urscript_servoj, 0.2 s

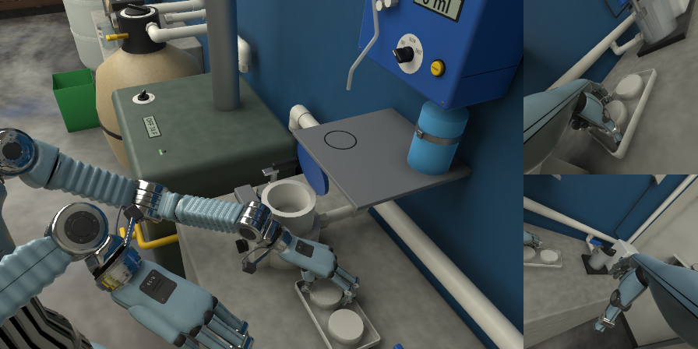R joints 105 43 -73 100 -123 84 -98, 614 28 260, 0 0 -100, 100 0 0, 108, tips 16 23 126, 25 155 127, 7 155 127, -11 156 122, -28 156 103. L joints 43 35 -4 68 25 -51 11, 740 338 22, 9 1 -100, -99 -10 -9, 78, tips 16 -41 128, 26 -135 128, 7 -136 127, -9 -63 69, -20 -61 61. Torso joints 332. Camera 808 -223 838, -29 71 -64, 93 38 0
servoj([1.8396, 0.7528, -1.2807, 1.7475, -2.1491, 1.4576, -1.7107]) # right
rq_move(0) # right
set_thumb([0.016, 0.023, 0.126]) # right
set_index([0.025, 0.155, 0.127]) # right
set_middle([0.007, 0.155, 0.127]) # right
set_ring([-0.011, 0.156, 0.122]) # right
set_little([-0.028, 0.156, 0.103]) # right
servoj([0.7580, 0.6085, -0.0681, 1.1923, 0.4411, -0.8952, 0.1975]) # left
rq_move(71) # left
set_thumb([0.016, -0.041, 0.128]) # left
set_index([0.026, -0.135, 0.128]) # left
set_middle([0.007, -0.136, 0.127]) # left
set_ring([-0.009, -0.063, 0.069]) # left
set_little([-0.020, -0.061, 0.061]) # left
set_torso([0.332])

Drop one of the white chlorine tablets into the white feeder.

servoj([1.8396, 0.7513, -1.2810, 1.7440, -2.1489, 1.4565, -1.7124]) # right
servoj([0.7563, 0.6065, -0.0687, 1.1858, 0.4405, -0.8860, 0.1953]) # left
rq_move(114) # left
set_thumb([0.016, -0.055, 0.129]) # left
set_index([0.025, -0.126, 0.129]) # left
set_middle([0.007, -0.126, 0.127]) # left
set_ring([-0.009, -0.063, 0.065]) # left
set_little([-0.019, -0.061, 0.057]) # left
